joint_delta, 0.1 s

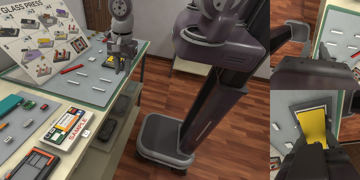R joints -29 40 34 83 0 22 119, 412 8 890, 1 0 -100, -100 0 -1, 71. L joints 11 16 37 124 2 4 -103, 299 234 949, -1 0 -100, 100 0 -1, 30. Torso joints 796. Base. Camera 141 636 1253, 18 -71 -68, -95 -30 6

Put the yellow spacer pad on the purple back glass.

R500511503493500490499490 L500500500500500500500499 B500500500
